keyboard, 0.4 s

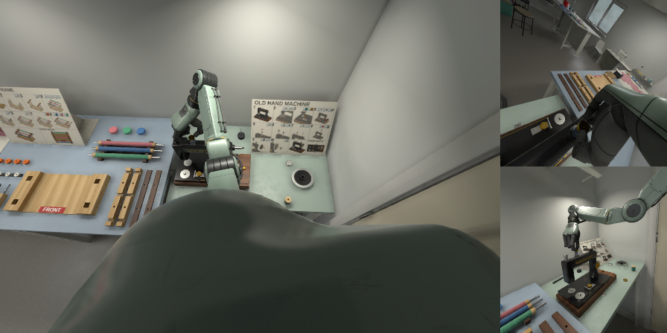R -256 711 513, 0 100 0, -89 0 -46, 13, tips 22 33 129, 23 79 131, 8 52 89, -14 48 79. Base. Camera 981, 0 89 47, 100 0 0

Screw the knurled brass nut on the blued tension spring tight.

> d1 x3 thumb 0 3 0 index 0 -3 0
